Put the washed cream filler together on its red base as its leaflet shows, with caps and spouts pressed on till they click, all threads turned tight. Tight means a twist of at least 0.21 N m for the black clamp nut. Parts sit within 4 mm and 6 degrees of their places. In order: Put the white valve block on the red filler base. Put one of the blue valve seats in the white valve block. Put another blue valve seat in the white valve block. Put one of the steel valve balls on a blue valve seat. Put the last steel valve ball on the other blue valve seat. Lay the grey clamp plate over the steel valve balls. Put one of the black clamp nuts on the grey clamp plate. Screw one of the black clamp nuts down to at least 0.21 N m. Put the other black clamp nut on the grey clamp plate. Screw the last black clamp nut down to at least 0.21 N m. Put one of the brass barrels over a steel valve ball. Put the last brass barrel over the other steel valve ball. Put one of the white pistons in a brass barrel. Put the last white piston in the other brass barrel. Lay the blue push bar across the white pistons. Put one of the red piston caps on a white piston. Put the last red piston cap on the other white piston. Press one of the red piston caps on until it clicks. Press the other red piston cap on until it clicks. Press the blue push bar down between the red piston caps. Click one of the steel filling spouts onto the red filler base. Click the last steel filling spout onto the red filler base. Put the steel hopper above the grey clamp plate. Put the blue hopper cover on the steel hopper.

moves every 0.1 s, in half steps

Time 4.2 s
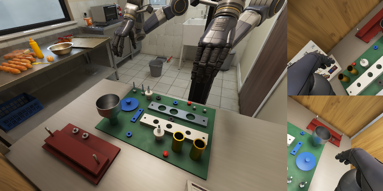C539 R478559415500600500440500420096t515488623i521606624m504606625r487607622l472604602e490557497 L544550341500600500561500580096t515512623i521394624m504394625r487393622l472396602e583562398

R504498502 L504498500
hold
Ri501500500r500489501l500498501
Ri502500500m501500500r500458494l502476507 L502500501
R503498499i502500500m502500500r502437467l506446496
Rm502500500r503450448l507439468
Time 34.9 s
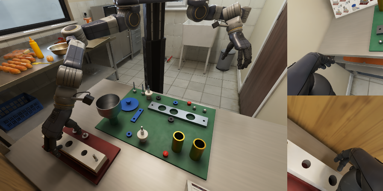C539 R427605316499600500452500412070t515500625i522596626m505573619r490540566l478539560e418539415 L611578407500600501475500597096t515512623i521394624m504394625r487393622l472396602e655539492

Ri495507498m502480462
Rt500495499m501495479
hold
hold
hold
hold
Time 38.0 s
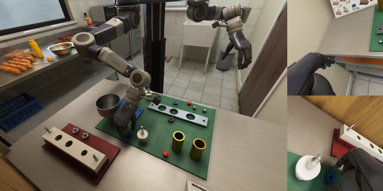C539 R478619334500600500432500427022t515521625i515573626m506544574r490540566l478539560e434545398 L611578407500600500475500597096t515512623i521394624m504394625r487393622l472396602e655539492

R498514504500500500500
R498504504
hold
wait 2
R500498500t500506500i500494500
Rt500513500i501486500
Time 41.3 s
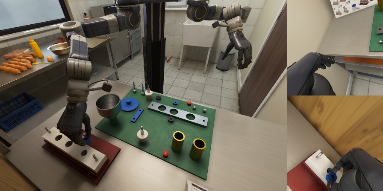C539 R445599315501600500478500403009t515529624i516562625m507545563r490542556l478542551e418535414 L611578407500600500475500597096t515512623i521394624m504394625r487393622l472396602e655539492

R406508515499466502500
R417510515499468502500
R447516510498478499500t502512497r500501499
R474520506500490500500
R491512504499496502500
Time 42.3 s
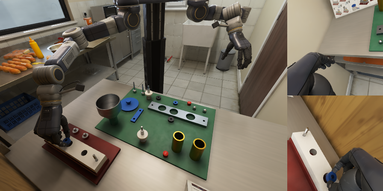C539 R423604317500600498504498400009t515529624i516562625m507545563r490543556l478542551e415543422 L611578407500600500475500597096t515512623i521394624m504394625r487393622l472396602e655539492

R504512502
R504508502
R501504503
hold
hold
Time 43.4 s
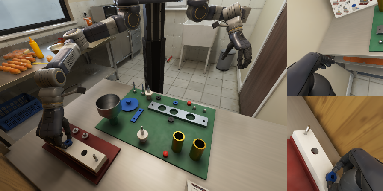C539 R424606317500600498504498400012t515528624i516564626m507545563r490543556l478542551e415544421 L611578407500600501475500597096t515512623i521394624m504394625r487393622l472396602e655539492

Rt500497500i500503500
Rt500496500i500504500
Rt500495500i500506500m500499505r500498504l501498503
Rt500497500m500498507r500499504l500499503
Ri499503500m500498508r500498507l500499504
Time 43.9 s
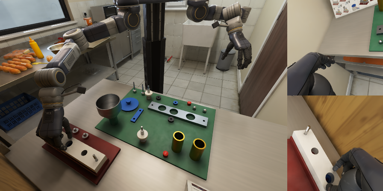C539 R424606317500600498504498400019t515523624i516570626m507544567r490541559l478541553e415544421 L611578407500600501475500597096t515512623i521394624m504394625r487393622l472396602e655539492

Rm500500506l500499502
Rr500500504l501498504
Rr500500502
Rm500500501r500500502l501499503
Rr500500502
Rl500500502
R502496501r500500501
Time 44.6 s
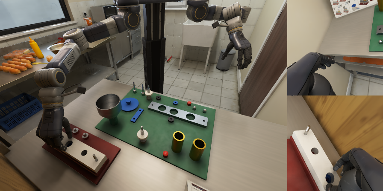C539 R424606317500600498504498400020t515522624i515571626m507543574r490540566l479539559e415544421 L611578407500600501475500597096t515512623i521394624m504394625r487393622l472396602e655539492

R502486501
R502470501
R509446505e493466501
R524428506500498500500e492454502
R550428509500494500500e496458495
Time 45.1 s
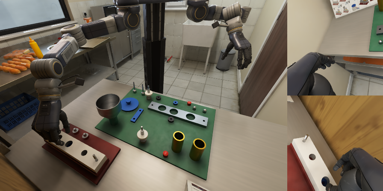C539 R426595317500600498504498400020t515522624i515571626m507543574r490540566l478539560e414538422 L611578407500600501475500597096t515512623i521394624m504394625r487393622l472396602e655539492

R574440510500492500500e500466491
R589458512500490500500e503470490
R600474513500490500500t500498500i500502500e508474481
R603490515502490501500e512486477
R608498515501488498500e516494475
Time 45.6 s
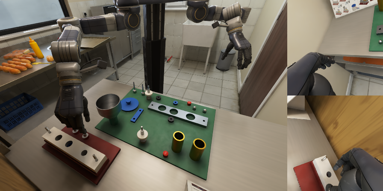C539 R450586320500600499513499401022t515521624i515573626m507543574r490540566l478539560e415530419 L611579407500600500475500597096t515512623i521394624m504394625r487393622l472396602e656539492

R607500517501488498500e519492469
R608506519500488500500e522494467
R605508525500488500500e521496466
R603506533500488500500e522498467
R601506541500488500500e521500470
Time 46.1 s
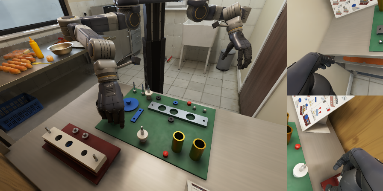C539 R479587326500600499524499403023t515521624i515573626m507543574r490540566l478539560e420529411 L611578407500600501475500597096t515512623i521394624m504394625r487393622l472396602e655539492

R599506549500488500500e522500471
R593506555500488500500e521500473
R589508562500486500500e523502474
R586508569500486500500e523504474
R581506573502488501500e523502474
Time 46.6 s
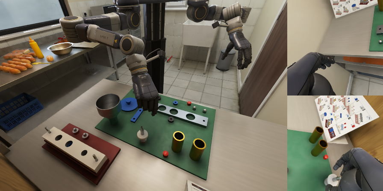C539 R503589339500600499535499406023t515521624i515573626m507543574r490540566l478539560e426529404 L611579407500600500475500597096t515512623i521394624m504394625r487393622l472396602e655539492

R574506578503488499500e526506477
R569508583501488498500e526512477
R566510583500490500500e530514473
R565512585500490500500e539516469
R563520581500488500500e545516467
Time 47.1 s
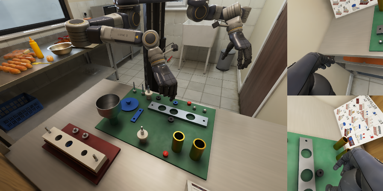C539 R524592363500600499545499411023t515521624i515573626m507543574r490540566l478539560e434532396 L611578407500600501475500597096t515512623i521394624m504394625r487393622l472396602e655539492

R559530577502488501500
R552544569502490501500
R544554558500494500500
R530564541500496500500e539548487
R517568527500496500500e524546497
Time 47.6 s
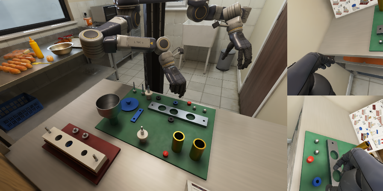C539 R538605380499600500552500415023t515521624i515573626m507543574r490540566l478539560e446542390 L612578407500600500475500597096t515512623i521394624m504394625r487393622l472396602e655539492

R507556513e508534502
R500536504e503520504
R497518501
hold
hold
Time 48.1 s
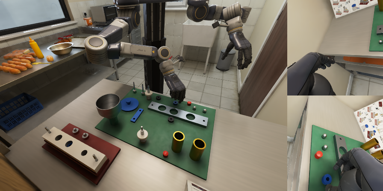C539 R539614381499600500553500415023t515521624i515573626m507543574r490540566l478539560e448547390 L611578407500600500475500597096t515512623i521394624m504394625r487393622l472396602e655539492

hold
R496510503
R496524503
R497528501
R497524501
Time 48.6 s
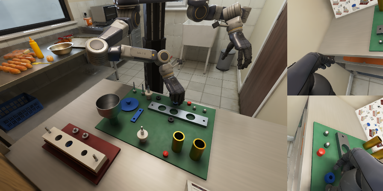C539 R538619381499600500553500415023t515521624i515573626m507543574r490540566l478539560e448550391 L611578407500600500475500597096t515512623i521394624m504394625r487393622l472396602e655539492

R498514504
hold
R499500502
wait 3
R498498499
R498500499
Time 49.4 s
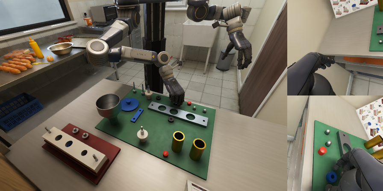C539 R538620381499600500553500415023t515521624i515573626m507543574r490540566l478539560e448551392 L612578407500600500475500597096t515512623i521394624m504394625r487393622l472396602e655539492

hold
hold
hold
Rt500509500i500490500
Rt500512500i501486500
Rt500512500i500490500
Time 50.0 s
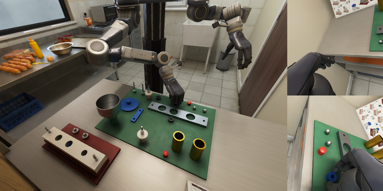C539 R538620381499600500553500415012t515527624i515565626m507543574r490540566l478539560e448552392 L612578407500600500475500597096t515512623i521394624m504394625r487393622l472396602e655539492

Rt500504500i500494499
Rt501502499i501493498r500500499l501500499
Rt501506497i502489496m500500498r500500497l501501498
Rt501512496i502487495m500500497l501500497
Ri502489496m500500497r500500497l501500497
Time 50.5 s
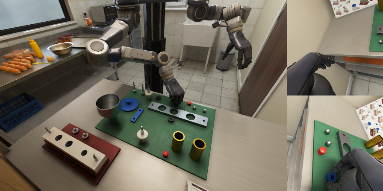C539 R538620381499600500553500415009t515528624i515561625m507543571r490540564l479539557e448552392 L612578407500600500475500597096t515512623i521394624m504394625r487393622l472396602e655539492

Ri502490497m500500497r500500497l501500497
Rm500500497r500500497
Rm500500497r500500497l500500498
hold
Ri501489497m500500497r500501497l500500498
R497492501
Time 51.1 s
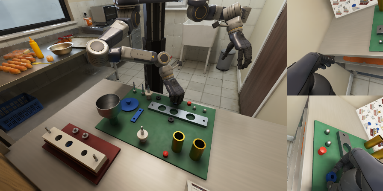C539 R538620381499600500553500415009t515528624i516562625m507543567r490540559l479539554e448552392 L612578407500600500475500597096t515512623i521394624m504394625r487393622l472396602e655539492

R497480501m500500497r500501498l500501498e498484495
R495460497e495470493
R490436493m500501498r500501498l500501499e488456493
R476426481500502500500e472446501
R463426467e458440511
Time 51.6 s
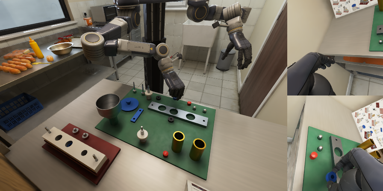C539 R536608379499600500553500415010t515528624i516562626m507544563r490542556l478540552e444542391 L612579407500600500475500597096t515512623i521394624m504394625r487393622l472396602e655539492

R449436452501504498500r499501499l500501499e448442524
R436450441500504500500e441448534
R431464434500504500500e445458539
R429474430502506501500e451466537
R426480426500506500500e460470537
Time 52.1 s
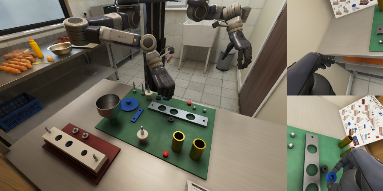C539 R519595362499600500549501413010t515528624i516562626m507544563r490543556l478541551e430529400 L611578407500600500475500597096t515512623i521394624m504394625r487393622l472396602e655539492

R423486427500504500500e465478536
R421486428500506500500e469482533
R419486431499506502500e476488528
R416488437499506502500e476490528
R412488444500506500500e479496527
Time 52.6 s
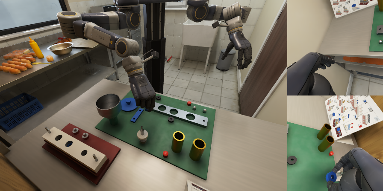C539 R498592343499600501545501410010t515529624i516562626m507544563r490543556l478541551e422524409 L611578407500600501475500597096t515512623i521394624m504394625r487393622l472396602e655539492

R408488448500506500500e478500529
R405488453499504502500e482506525
R404488460499504502500e480508528
R400488467499506502500e484506525
R398488475499506502500e484508525
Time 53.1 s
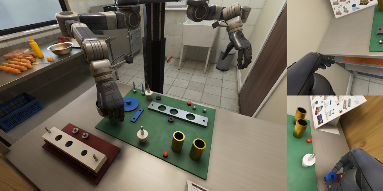C539 R471589330498600501540501408010t515529624i516562626m507544563r490543556l478541551e416525417 L611579407500600500475500597096t515512623i521394624m504394625r487393622l472396602e656539492

R398486479500506500500e485516524
R395486484500506500500e488514523
R394490491499504502500e487514525
R394488495499504502500e489512521
R394490498499506502500e491510516
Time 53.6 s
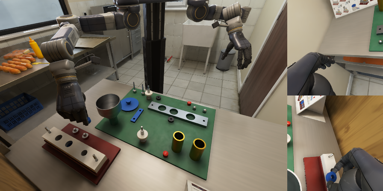C539 R442586326498600501535501406010t515529624i516562626m507544563r490543556l478541551e412529424 L611578407500600500475500597096t515512623i521394624m504394625r487393622l472396602e655539492

R397498497e495516513
R401504499502504501500e500520500
R406518497502506501500e503520495
R417536498e506530489
R435550499499504502500e507536490
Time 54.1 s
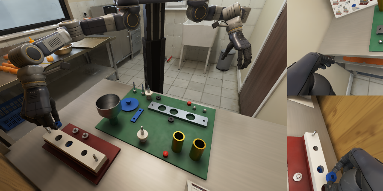C539 R416590324498600502531502405010t515529624i516562626m507544563r490543556l478541551e412535425 L611578407500600500475500597096t515512623i521394624m504394625r487393622l472396602e655539492

R457562500e509536491
R478560502e508530493
R493544501
R499524502
hold
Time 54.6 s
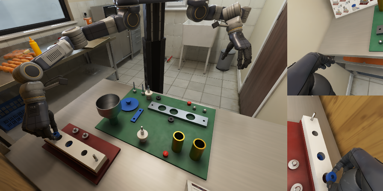C539 R410603324497600501530502405010t515529624i516562626m507544563r490543556l478541551e414542423 L611578406500600501475500597096t515512623i521394624m504394625r487393622l472396602e655539492

hold
hold
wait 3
R503496504
hold
R501498503
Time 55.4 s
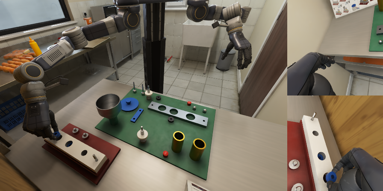C539 R410603324497600501530502405010t515529624i516562626m507544563r490543556l478541551e413542424 L611578407500600501475500597096t515512623i521394624m504394625r487393622l472396602e655539492

hold
R502500501
R502504501
R503510499
R502510501
R502508501
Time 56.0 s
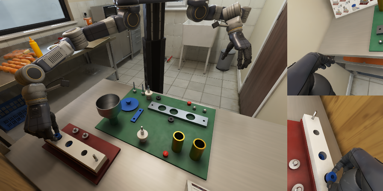C539 R410605324497600501530502405010t515529624i516562626m507544563r490543556l478541551e414543423 L611578407500600501475500597096t515512623i521394624m504394625r487393622l472396602e655539492

R501504503
hold
hold
Rt501509498i501491498
Rt500503499i500497499
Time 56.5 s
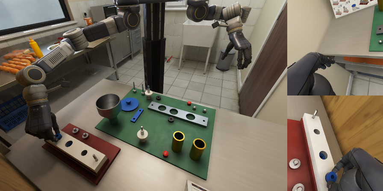C539 R410606324497600501530502405010t515528624i515562626m507544563r490543556l478541551e414544423 L611578407500600501475500597096t515512623i521394624m504394625r487393622l472396602e655539492

Rt500499500i500501500
Rt500498500i500502500
Rt500497500i500503500
Rt500496500i500504500
Rt500495500i500507499m500500502r500500503l500499504
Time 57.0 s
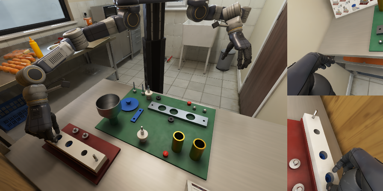C539 R410606324497600501530502405015t515525624i515566626m507544563r490543556l478541551e414544423 L611578407500600501475500597096t515512623i521394624m504394625r487393622l472396602e655539492

Rt500498500m500498507r500499503l500499503
Rt500499500m499499509r500498507l501498505
Ri500501500r500499504l501500503
Rm500501504r500500504l500500503
Rr500500502l500500503
Rm500500502r500500502l500500502
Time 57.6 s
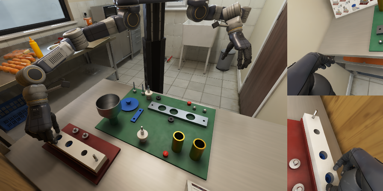C539 R410606324497600501530502405020t515522624i515571625m507544573r490541564l478540558e414544423 L611578407500600501475500597096t515512623i521394624m504394625r487393622l472396602e655539492

Rr500500502
Rl501500501
R502496501
R502486501r500499501
R508472502l500499501
R530458503500496500500
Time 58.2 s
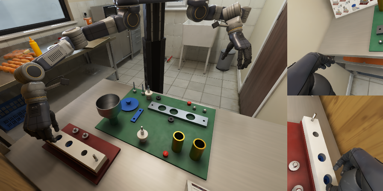C539 R411603324497600501530502405020t515522624i515571625m506543574r490540566l479539559e414542423 L611578406500600501475500597096t515512623i521394624m504394625r487393622l472396602e655539492

R558452502500492500500
R582460499500488500500e497474496
R599474497501486498500t500503500i500497500e503478486
R608482497501486498500i500498500l501500499e506482485
R610488498500486500500t501507499i501494499m500500498r500501498l501501498e510488478
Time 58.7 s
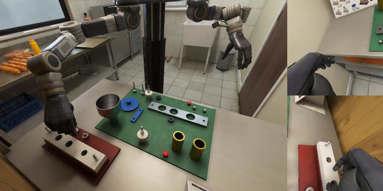C539 R436594323497600501541502409016t515525624i515570625m506543574r490540566l479539559e413536422 L611578407500600501475500597096t515512623i521394624m504394625r487393622l472396602e655539492

R610488498500486500500t500499500i499500500m500501500r501500500l501500500e513486471
R607490499501486498500t500503500i500496500m500500499r500500499l500500499e517488468
R609488500499484497500t499498501i499501501m500500501r500500501l500500501e519492469
R610488502498484499500t500502500i500498500e523488462
R609490509500486500500t500498500i500501500e523490465
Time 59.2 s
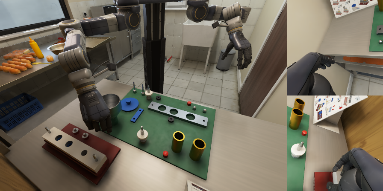C539 R466592323497600501554502416014t515527624i515567625m506543574r490540566l479539559e418533414 L611579407500600500475500597096t515512623i521394624m504394625r487393622l472396602e655539492

R606490514501486498500t500499500e525492466
R606488518499484497500e524484468
R605490525498484499500
R605488529500484500500
R602488534501484498500e531488467
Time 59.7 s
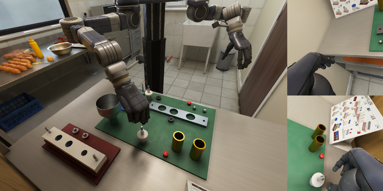C539 R495589328498600501566502425015t515525624i515568625m506543574r490540566l479539560e425529405 L611578407500600500475500597096t515512623i521394624m504394625r487393622l472396602e655539492

R601488541501484498500
R598488546498486499500
R595488551498486499500e534486471
R593490555501484498500e533484472
R591490558501484498500e538486471
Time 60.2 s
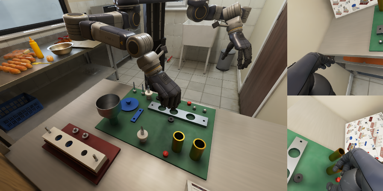C539 R522586341499600501576501435015t515525624i515568625m506543574r490540566l479539560e433525397 L611578407500600500475500597096t515512623i521394624m504394625r487393622l472396602e655539492

R589490562499486497500e540490472
R588490565498486499500e542490473
R585492566500486500500e550492470
R583502565500486500500e555496470
R581512561501486498500e556504471
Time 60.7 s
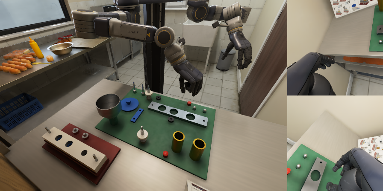C539 R546586359499600500584501446015t515525624i515568625m506543574r490540566l479539560e446522389 L611579407500600500475500597096t515512623i521394624m504394625r487393622l472396602e656539492

R573530555501488498500e553516474
R563546547499488497500e551526477
R549560540498490499500
R535568528500494500500
R520574518
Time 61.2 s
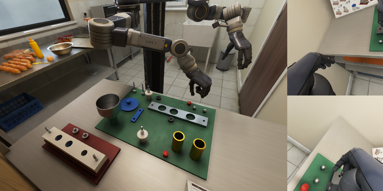C539 R560601369499600500588501453015t515525624i515568625m506543574r490540566l479539560e459530383 L612579407500600500475500597096t515512623i521394624m504394625r487393622l472396602e655539492

R509572509e517546498
R502556505e512530499
R499536502
R497516501
hold
